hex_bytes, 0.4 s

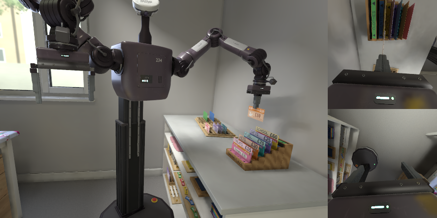R -259 64 432, 0 100 0, -81 0 -59, 110. L 536 139 909, 0 100 0, -99 0 -10, 0. Base. Camera 1198, 1 19 98, 100 -4 0

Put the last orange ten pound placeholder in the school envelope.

800800800800800800000C208A97EA8097F3790FFF800800800
